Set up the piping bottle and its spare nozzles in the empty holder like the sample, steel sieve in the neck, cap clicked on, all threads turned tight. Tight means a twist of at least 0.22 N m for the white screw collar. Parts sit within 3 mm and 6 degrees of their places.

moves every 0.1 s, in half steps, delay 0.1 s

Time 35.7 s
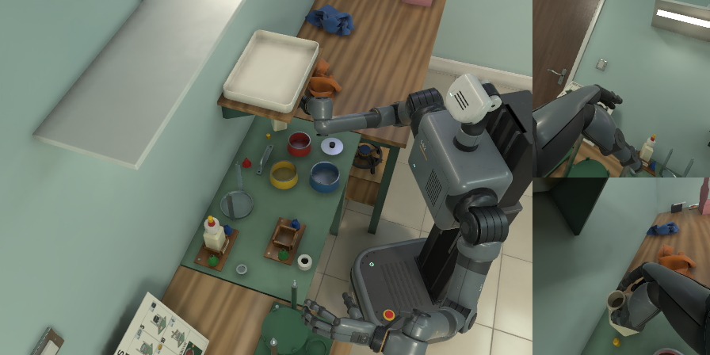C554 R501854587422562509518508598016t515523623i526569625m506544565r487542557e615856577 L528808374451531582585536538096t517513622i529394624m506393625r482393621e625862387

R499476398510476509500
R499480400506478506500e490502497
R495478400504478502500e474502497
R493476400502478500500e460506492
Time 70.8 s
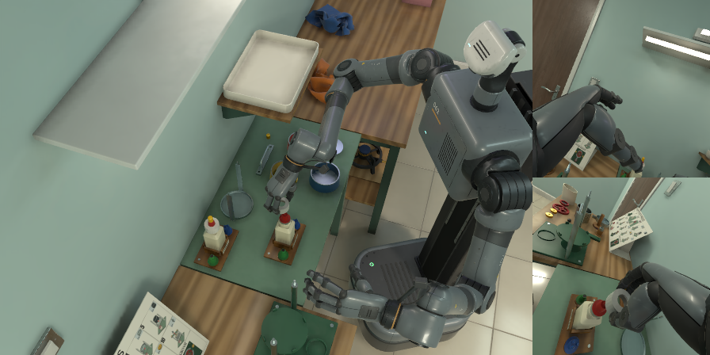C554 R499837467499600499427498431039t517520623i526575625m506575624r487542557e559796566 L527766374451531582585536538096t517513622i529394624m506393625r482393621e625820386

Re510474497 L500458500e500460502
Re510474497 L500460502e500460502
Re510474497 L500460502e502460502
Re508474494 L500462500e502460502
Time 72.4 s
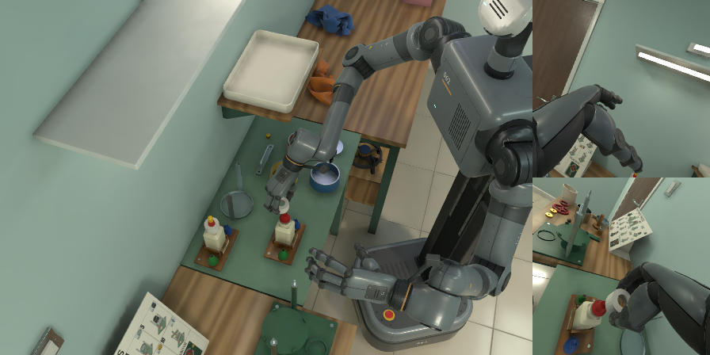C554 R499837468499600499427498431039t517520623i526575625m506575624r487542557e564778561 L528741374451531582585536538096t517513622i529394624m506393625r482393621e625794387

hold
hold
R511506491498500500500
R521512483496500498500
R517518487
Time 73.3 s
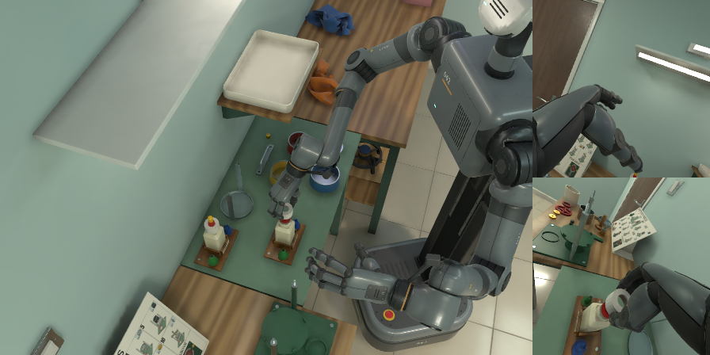C554 R502843465500600497427498431039t517520623i526575625m506575624r487542557e566782559 L528741374451531582585536538096t517513622i529394624m506393625r482393621e625794387

R500520500
R500520500
R500520500
R500520500
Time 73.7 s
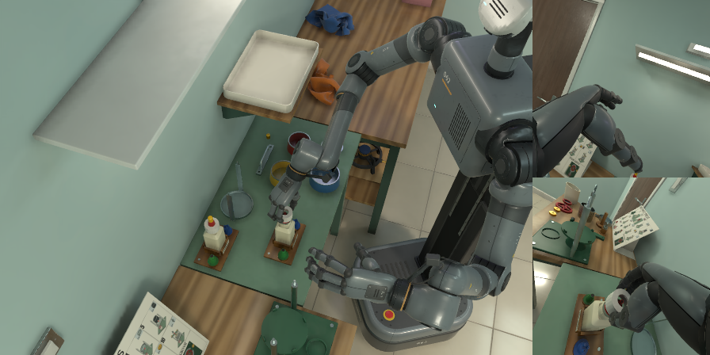C554 R502847465500600497427498431039t517520623i526575625m506575624r487542557e567783558 L528741374451531582585536538096t517513622i529394624m506393625r482393621e625794387

R500520500
R502520500
R502518500
R500512500
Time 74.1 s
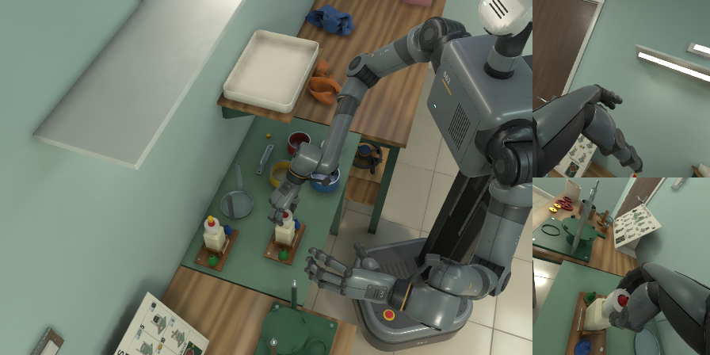C554 R502852465500600498428498431039t517520623i526575625m506575624r487542557e568784557 L528741374451531582585536538096t517513622i529394624m506393625r482393621e625794387

R500504500
hold
hold
R500500500500514500500
R498500500500532500500
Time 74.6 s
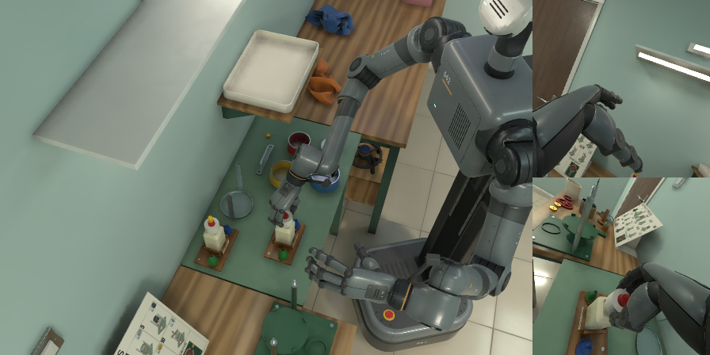C554 R502852465499600497427498432039t517520623i526575625m506575624r487542557e569786556 L528741374451531582585536538096t517513622i529394624m506393625r482393621e625794387

R500500500500558500500e540540466
R500500500500580500500
R498500498500592500500
R496500498500594500500e533534414
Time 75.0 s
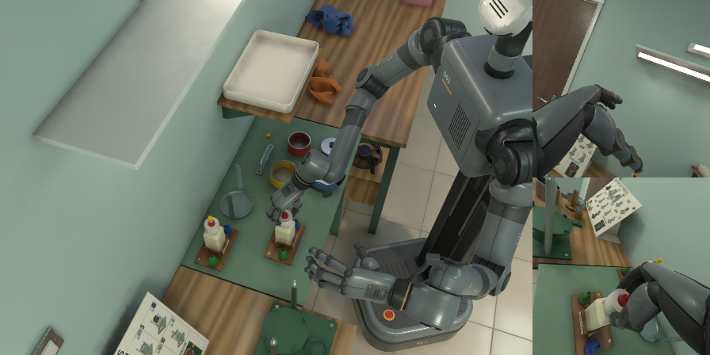C554 R503853465499600498404499473039t517520623i526575625m506575624r487542557e578795545 L528741374451531582585536538096t517513622i529394624m506393625r482393621e625794387

R498502498500594500500t503519496r500501499e510516414
R498502500500594500500e490500415
R496500500502594500500
R496500500502596500500
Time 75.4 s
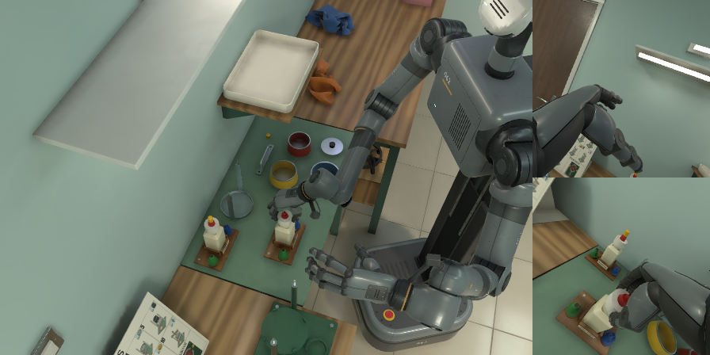C554 R502853465498600498409499540039t517520623i526575625m506575624r486543556e579796526 L528741374451531581585536538096t517513622i529394624m506393625r482393621e625794387

R498502498500594500500e473466402
R498502498500588500500e452452421
R498502500502564500500e457456446
R498502502502540498500
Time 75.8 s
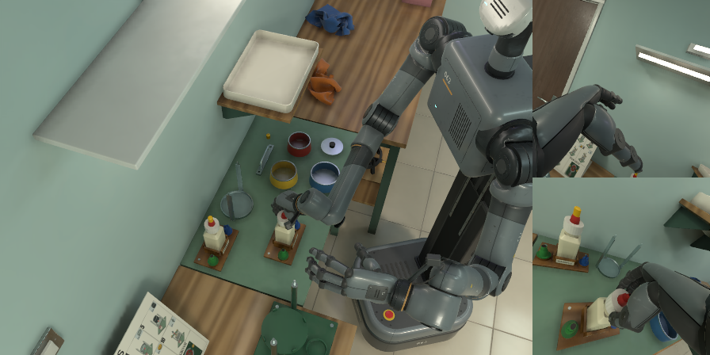C554 R502853464497600500452499588039t517520623i526575625m506575624r486543556e572788509 L528741374451531581585536538096t517513622i529394624m506393625r482393621e625794387

R498500502500520498500e483482485
R498502502500508500500
R498502502500502500500
hold
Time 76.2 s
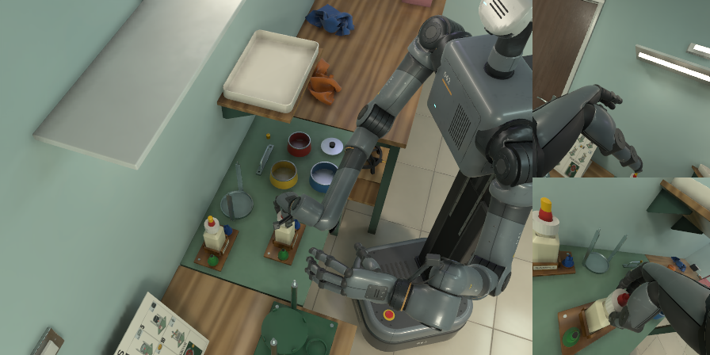C554 R502853465497600501465498593039t517520623i526575625m506575624r486543556e570786507 L528741374451531582585536538096t517513622i529394624m506393625r482393621e625794387

hold
R500500500t501510498i500495499m500496499e494498508
R500500500498496498500t501500500i500499500m500499500e489498513
R500500500498486498500t500499500i500501500m500501500e491502526
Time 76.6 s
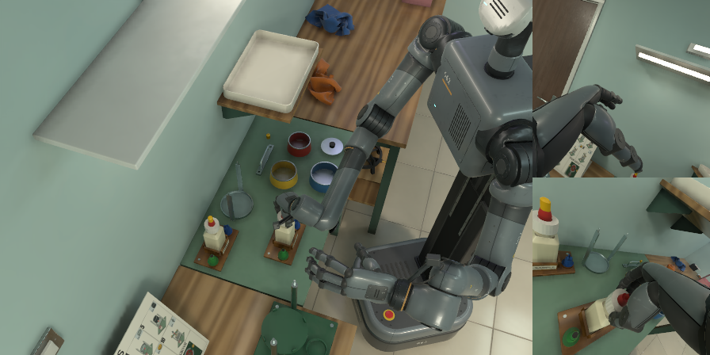C554 R502853464498600501465498594039t517520623i526576625m506575624r486543556e570786507 L528741374451531582585536538096t517513622i529394624m506393625r482393621e625794387

R500500500498472498500t500499500i500502500m500502500
R500502502498442498500t500499500i500503500m500503500
R500502502496412498500t500498500i500503500m500503500e499522604
R502500502496398498500t499491500i501507500m500508500r500498504
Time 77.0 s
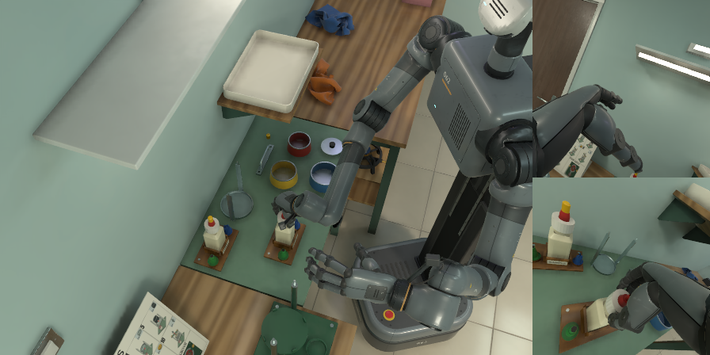C554 R502853464500600499437501577045t518517623i526578625m506578624r486543556e568789523 L528741374451531582586536538096t517513622i529394624m506393625r482393621e625794387

R502500502496396496500t499492500i500505500m500506500r500497506
R502500502498396494500t500495500r500498507
R500500500500396494500i500501500r500499506
R500500498500396496500r500500504
